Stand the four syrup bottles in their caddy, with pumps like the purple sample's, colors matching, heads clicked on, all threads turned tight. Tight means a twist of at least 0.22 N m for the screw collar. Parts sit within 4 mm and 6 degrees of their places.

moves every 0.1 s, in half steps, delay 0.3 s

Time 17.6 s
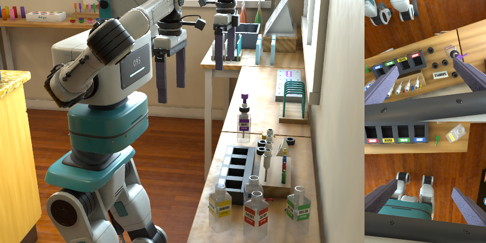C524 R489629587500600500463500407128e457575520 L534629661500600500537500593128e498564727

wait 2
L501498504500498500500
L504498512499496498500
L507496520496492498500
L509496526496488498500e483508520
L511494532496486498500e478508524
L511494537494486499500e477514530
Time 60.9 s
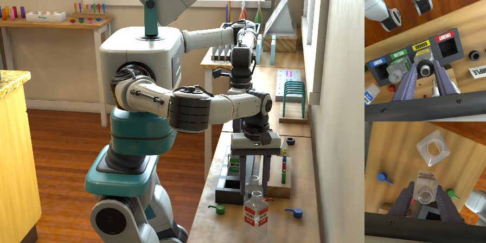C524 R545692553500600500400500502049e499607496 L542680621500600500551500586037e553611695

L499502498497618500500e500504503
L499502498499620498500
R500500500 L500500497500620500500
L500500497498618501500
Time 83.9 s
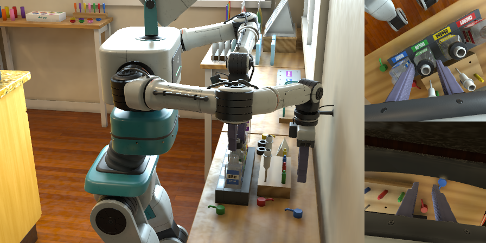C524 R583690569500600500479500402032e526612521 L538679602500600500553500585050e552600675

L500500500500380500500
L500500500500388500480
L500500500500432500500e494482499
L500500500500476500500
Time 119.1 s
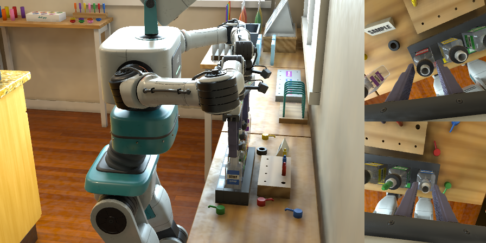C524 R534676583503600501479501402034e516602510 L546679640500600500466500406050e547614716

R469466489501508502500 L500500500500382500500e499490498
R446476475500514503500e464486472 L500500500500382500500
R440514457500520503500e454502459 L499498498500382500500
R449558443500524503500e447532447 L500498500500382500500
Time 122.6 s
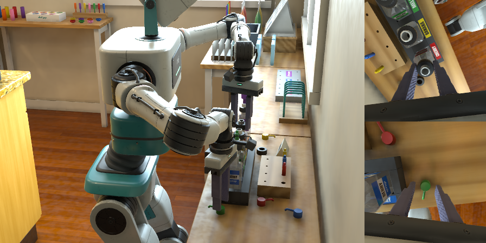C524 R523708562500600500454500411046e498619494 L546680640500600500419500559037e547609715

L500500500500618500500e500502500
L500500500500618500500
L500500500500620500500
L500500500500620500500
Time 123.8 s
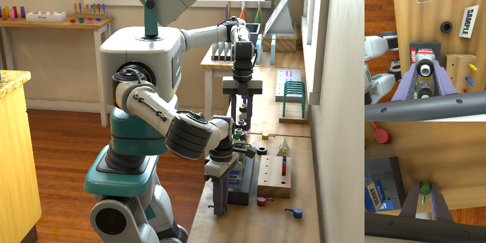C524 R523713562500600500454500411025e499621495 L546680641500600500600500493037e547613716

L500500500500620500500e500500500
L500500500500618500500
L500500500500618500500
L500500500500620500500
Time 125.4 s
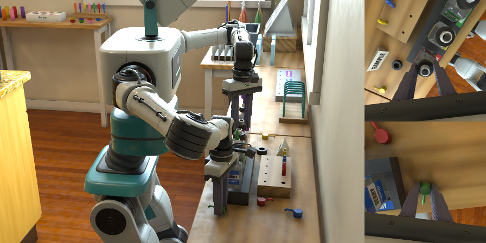C524 R523713562500600500454500411025e499621495 L546680640500600500410500456036e547615716

L500500500500496500500
hold
hold
hold
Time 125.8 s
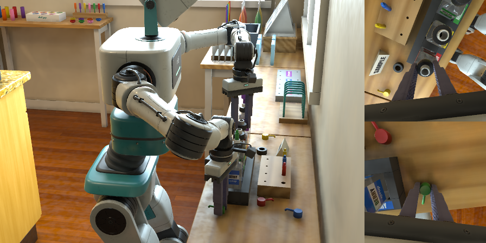C524 R523713562500600500454500411025e499621495 L546680640500600500406500465036e547616716

hold
R500480500 L500498500500500500515
R501456502
R503422508500498500500 L500498500
R506394515
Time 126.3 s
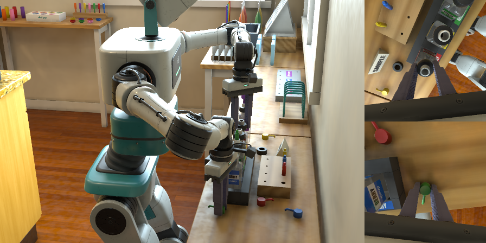C524 R523713562500600500454500411025e499621495 L546680640500600500408500461036e547616716

R508380524498496501500
R511376532498492501500e526434521 L500496500
R517380545501490502500e535430533 L500482500
R523390557501488502500 L501462502500496500500
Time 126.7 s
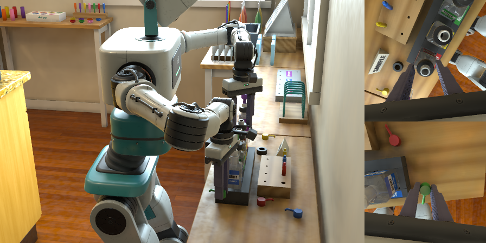C524 R524696564501600500454500411025e498615494 L546680640500600500408500461051e547615716

R532414579500484500500 L506438505500482500500
R538438599500482500500 L513424510500464500507
R542456609500480500500e580462600 L522440519500436500500
R541470607501478502500e568472599 L529468525500410500500
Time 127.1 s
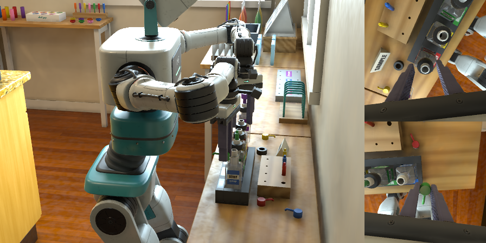C524 R527671573500600500461500408025e505601501 L547676641500600500408500460051e547613715

R534482585503482500500e545484576 L535498529500396500500e484488525
R522488556503490498500 L536524531500392500500e485500526
R512494526 L536554528500390500500e488518524
R503498508502498499500 L536584528500390500500e489534526
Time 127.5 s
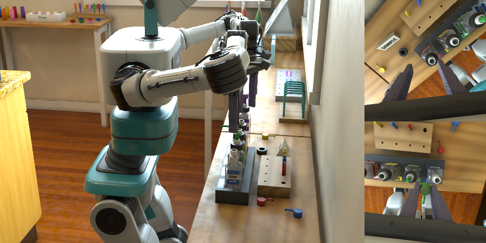C524 R535660595499600499475499403025e522592522 L551663644500600500436500423058e545607718

L536606531500390500500e492546519
L536616531502390499500e492548519
L535618529502394499500
L532608526500402500500
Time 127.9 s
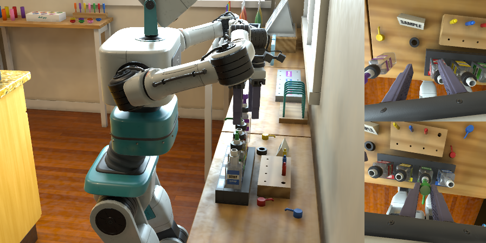C524 R538658602500600500480500402025e525591528 L559675651500600500513500401058e542610724

L523580520499426498500
L515552514500452497500
L508524507500476497500
hold
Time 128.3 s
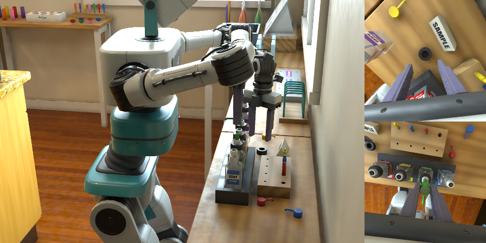C524 R538658602500600500480500402025e525591528 L566697656499600500574501433058e541622726

L500500500500500500500
hold
hold
R500514500 L500512500
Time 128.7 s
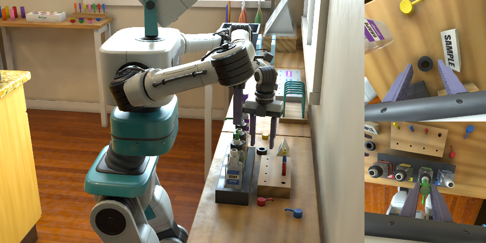C524 R538658602500600500480500402025e525591528 L569707659500600500592500460058e540625727

R500528500 L500526500
R500536500 L500528500
R500536500 L501522502500500500473
R500532500 L501512502
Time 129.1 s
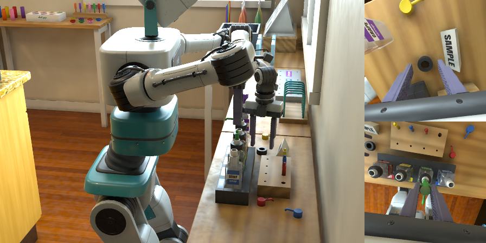C524 R538659602500600500480500402025e526592528 L569708659500600500592500460058e540625727

R499530498 L500504500
R499530498
R499532498
R499532498
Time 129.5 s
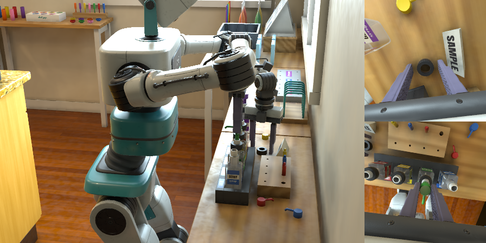C524 R539665603500600500480500402025e527595528 L569712659500600500592500460058e540628726

L502502499500500500492
hold
hold
R500512497498500501515
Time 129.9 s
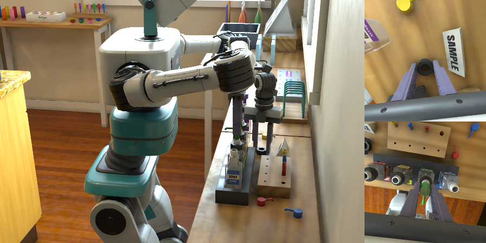C524 R539667603501600500480501402025e527596528 L568712659500600500592500460037e540628726

R499502498
R499500498
hold
hold
R502498499 L502498499
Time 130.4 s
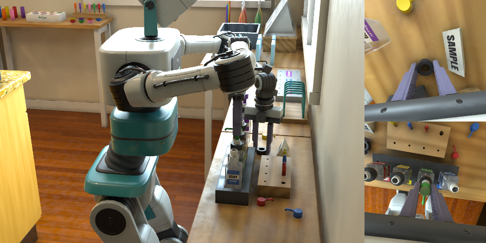C524 R538667603501600500480500402025e527596529 L568712659500600500591500460037e540628726

R502488499 L501484492500492500500
R502474499 L500462480500482500500e508482491
R506444491 L496436458500462500500e519472476
R517422480500500500492 L495416434500440500500e531468454
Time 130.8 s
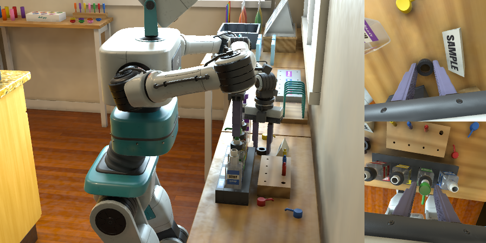C524 R538667602500600500480500402040e527596528 L569712659500600500592500460037e540628726

R535446453 L488414414501420502500e539468433
R552492430 L484418402501406502500e541464421
R563536417 L477422397500398500500
R568560414 L472422396500396500500
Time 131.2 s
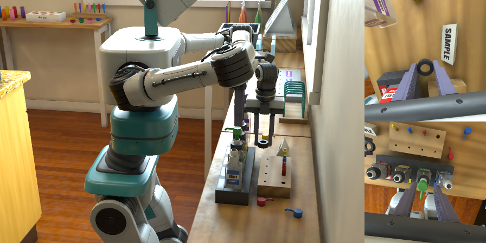C524 R540656600501600500480500402040e525591527 L568699650500600500599500487037e544622721

R566574415 L467424400500394500500
R566576415e483540465 L461422402498394501500
R566578415500502500500e484534472 L455422404498394501500
R567576416e489538478 L450426407500394500500e497444410
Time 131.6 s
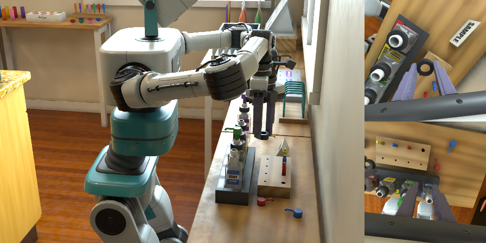C524 R551659586500600500480500402032e520598516 L564684631500600500587500549037e552615702

R566576418 L444440409500394500500e488444408
R561570421 L438458411499394498500
R547554439 L430486415497394500500
R532534463 L432510421497400500500
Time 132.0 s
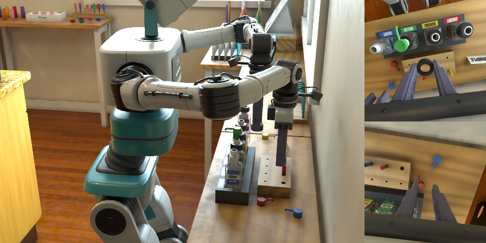C524 R568678565499600500479500402032e517607510 L553664607500600501516499599037e553604681

R517516482 L447522443498424501500
R506506495 L465520464498450501500
L484512482498474501500
R500500503499500498500
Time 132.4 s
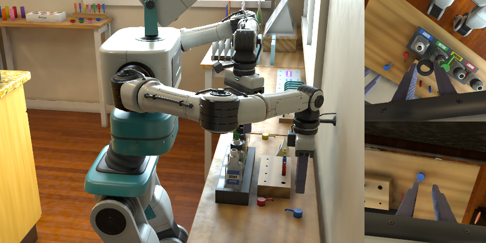C524 R578689551499600500479500402032e517613509 L539660588500600501442500581037e549597662

L500500500
hold
L500502500
L500516500
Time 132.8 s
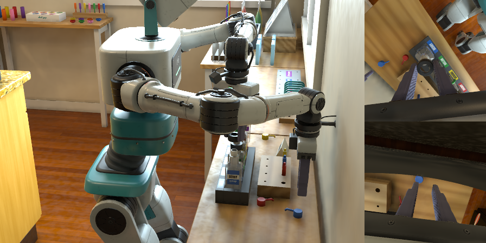C524 R578690551500600500479500402032e517614509 L534663583500600500424500565037e548597657

L500532500
L500548500499500498500e504516499
L500556500e503516498
R500500500 L500546500e503518498
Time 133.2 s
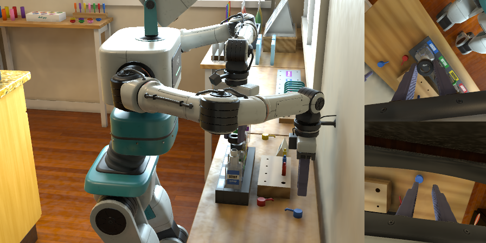C524 R578690551500600500479500402032e517613509 L534665583500600500424500565037e548598657

L500532500
L500520500
L500512500500508500500
L500506500500550500500
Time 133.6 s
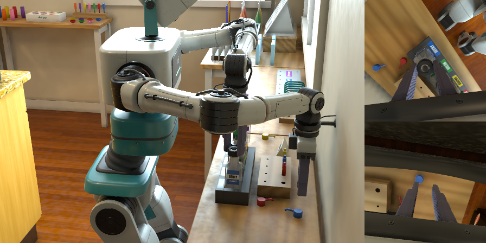C524 R578690551500600500479500402032e517614509 L534676583500600500424500565037e549602657

L500506500500594500500
L500506500500614500500
L500506500500620500500e502512499
L500506500500620500500
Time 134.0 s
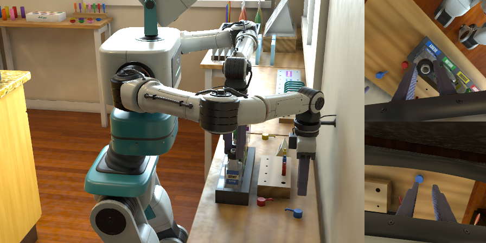C524 R578690551500600500479500402032e517613509 L534677583500600500435501576037e549604657

L500506500500620500500
L500506500500620500500
L500506500500620500500e500508497
L500506500500622500500
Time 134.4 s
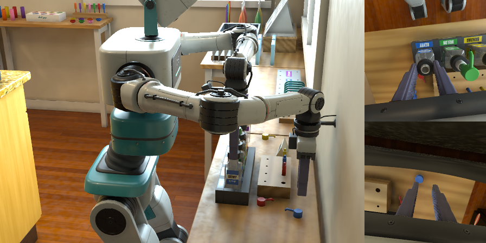C524 R578690551500600500479500402032e517614509 L534677583500600500517500599037e550607657

L500506500500622500500
L500506500500620500500
L500506500500620500500e501508502
L500506500500620500500
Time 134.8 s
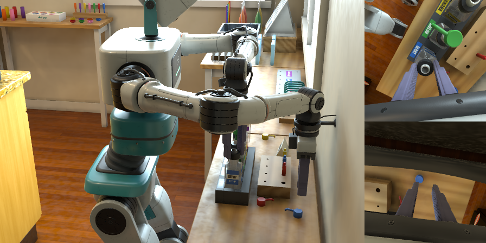C524 R578690551500600500479500402032e517613509 L534678583500600500593500538037e550609657

L500506500500620500500
L500506500500620500500e501510502
L500506500500620500500
L499506498500622500500e500504500
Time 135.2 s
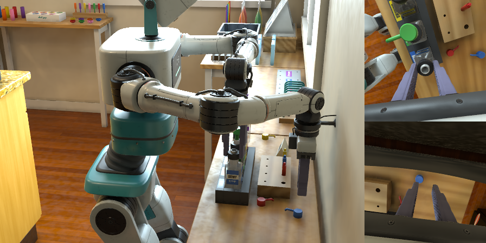C524 R578690551500600500479500402032e517613509 L534678583500600500588500452037e550611657

L499506498500622500500
L500506500500620500500
L500506500500620503500
L500506500501620502500e500502500
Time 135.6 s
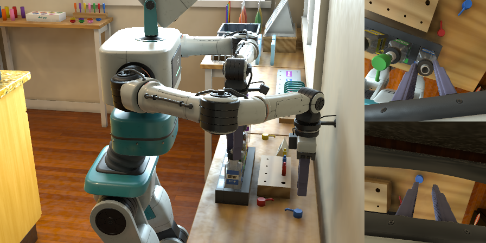C524 R578690551500600500479500402032e517614509 L534678583500600500528500404037e550612656

L500506500500620500500
L500506500500620500500
L500506500500612500514
L500506500500572500500
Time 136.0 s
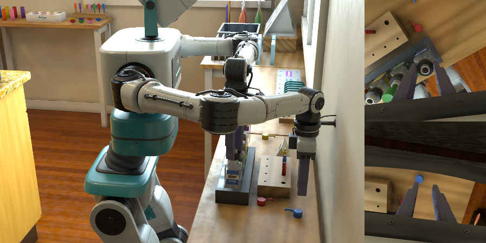C524 R578690551500600500479500402032e517614509 L534678583500600500433501425037e550613656

hold
hold
hold
hold
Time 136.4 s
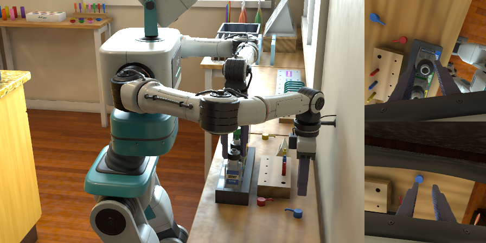C524 R578690551500600500479500402032e517614509 L534679583501600500402501481051e550615656

hold
L500500500500452500500e500494500
L500500500500402500500
L500500500500382500500
L500500500500380500500e500494500
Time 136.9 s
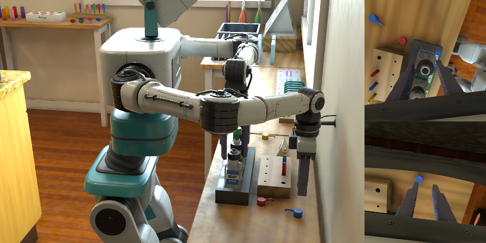C524 R578690551500600500479500402032e517614509 L534679583500600500403500476051e550615656

L500500500500382500500
L500500500500382500500
L500502500500382500500e499492498
L500500500500380500500
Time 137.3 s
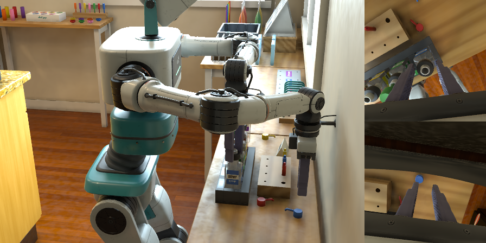C524 R578690551500600500479500402032e517613509 L534679583500600500456500410051e550614656

L500500500500380500500
L500498500500382500500
L500500500500382500500e499490498
L500500500500382500500
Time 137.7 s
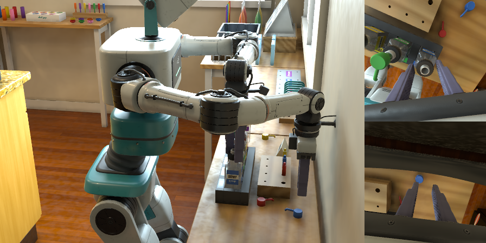C524 R578690551500600500479500402032e517614509 L534679583500600500532500405051e550612657

L500500500500382500500
L500500500500382500500
L500500500500380500500e499490498
L500500500501380502500
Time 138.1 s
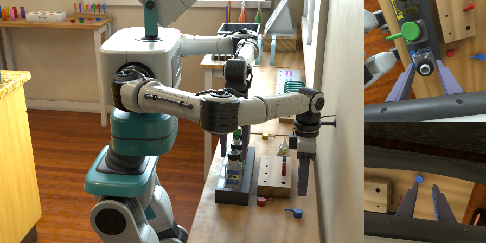C524 R578690551500600500479500402032e517614509 L534679583500600500594500466051e550611657

L498500501501382502500
L498502501500382500500e500490503
L500500500500382500500
L502498499500382500500
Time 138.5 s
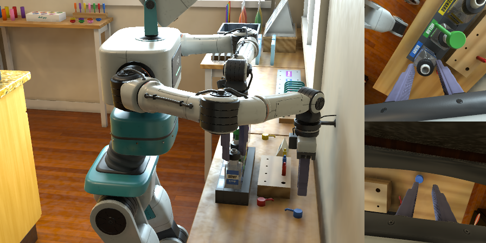C524 R578690551500600500479500402032e517613509 L534679583500600500579500562051e550610657

L500500500500382500500e498486501
L500502500500382500500
L500500500500380500500
L500500500500388500480
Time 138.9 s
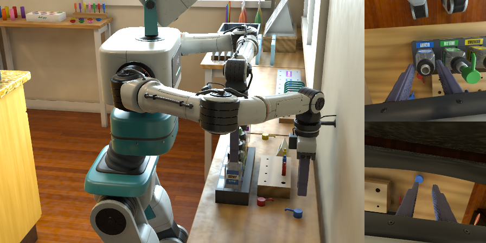C524 R578690551500600500479500402032e517613509 L534679583500600500512500599051e550608657

L500500500500432500500e498488501
L500500500500476500500
hold
hold
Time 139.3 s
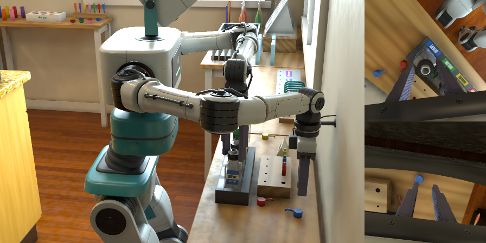C524 R578690551500600500479500402032e517613509 L534679583500600500431500573051e549606656

hold
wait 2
L500500500500550500490
L500500500500600500500
L500500500498618501500
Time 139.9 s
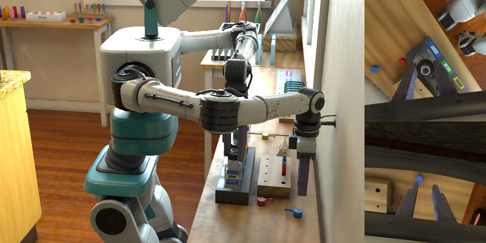C524 R578690551500600500479500402032e517613509 L534679583500600500424500565037e549604656

L500500500498618501500e502508503
L499500498500618500500
L499500498500618500500
L499500498498620501500
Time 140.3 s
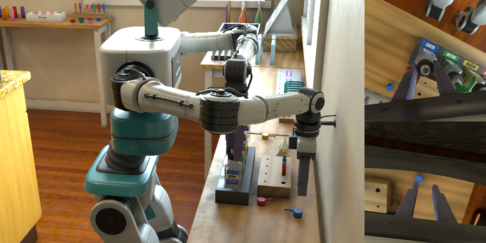C524 R578690551500600500479500402032e517613509 L534679583500600500473500596037e550607657

L500500500498620501500e501506502
L499500498498618501500
L499500498500618500500
L499500498500620500500
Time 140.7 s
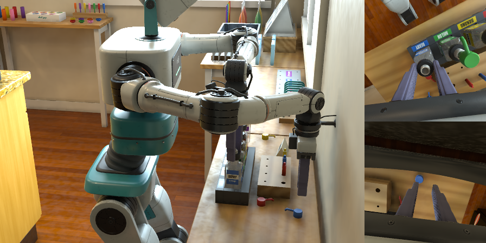C524 R578690551500600500479500402032e517613509 L534679583500600500559500581037e550609657

L498500501498620501500e501504502
L498502501498618501500
L500500500500618500500
L500500500501620502500
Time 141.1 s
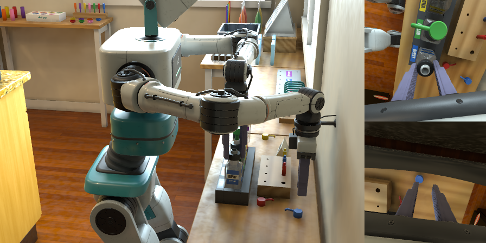C524 R578690551500600500479500402032e517614509 L534679583500600500600500505037e550611656

L499500498501614502500e500504500
L497500500500586500500
L498500501500556500500
L500500500498542501500
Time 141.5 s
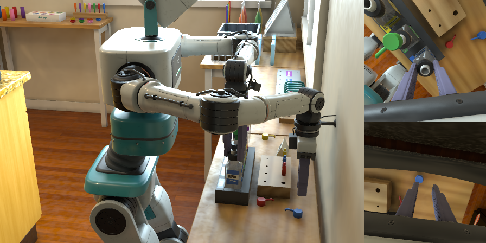C524 R578690551500600500479500402032e517614509 L534679583500600500574500433037e550613656

L500500500500538503500
L500500500501538502500
L498500501500544500500
L498500501500572500500e500498500
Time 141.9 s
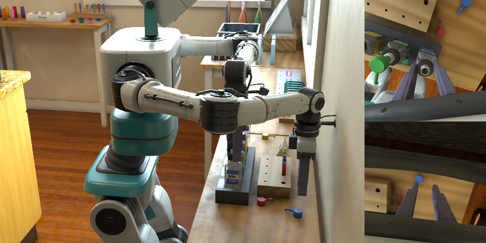C524 R578690551500600500479500402032e517614509 L534679583501600500525500403037e550613657

L500500500500602500500
L500500500501616502500
L500502500501620502500e500504500
L500502500500620500500
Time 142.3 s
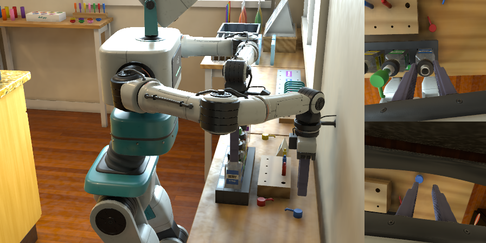C524 R578690551500600500479500402032e517614509 L534679583501600500482500402037e550613657

L500500500500610500514
L500500500500568500500
L500500500500524500500
hold
